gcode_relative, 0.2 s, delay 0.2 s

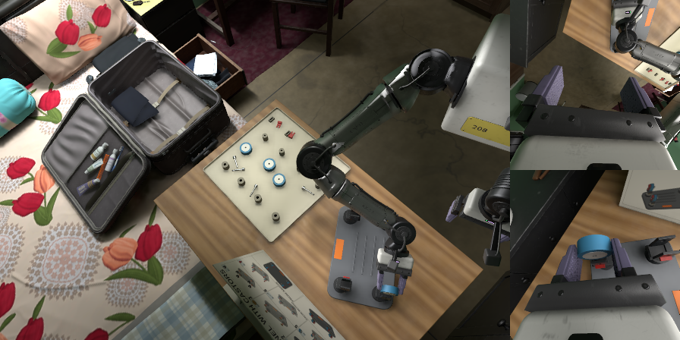R 509 -96 120, 83 22 -50, 26 -97 0, 49. L 369 -18 465, 0 0 -100, 0 -100 0, 94. Base. Camera 753 -222 1299, -31 -33 -89, -48 87 -15

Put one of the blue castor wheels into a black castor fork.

T1 G91 G1 X0.3 Y-0.1 Z-4.9 A0.0 B0.0 C0.0 S38.8
